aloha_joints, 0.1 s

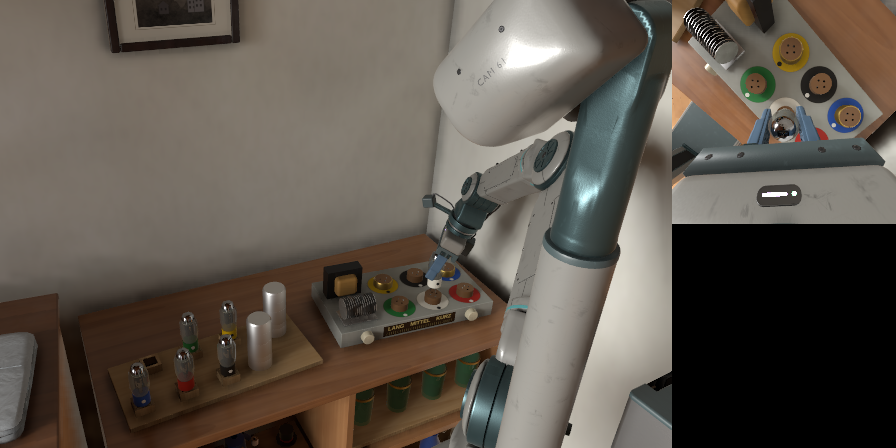R joints 56 54 31 83 -5 44 -77, 595 -307 125, 26 25 -93, 68 -73 0, 35. Torso joints 495. Base. Camera -322 501 921, 74 -44 -50, -50 -87 3
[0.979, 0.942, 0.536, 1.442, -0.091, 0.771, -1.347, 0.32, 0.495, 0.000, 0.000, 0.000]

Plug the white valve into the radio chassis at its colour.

[0.978, 0.956, 0.531, 1.445, -0.095, 0.755, -1.351, 0.01, 0.495, 0.000, 0.000, 0.000]
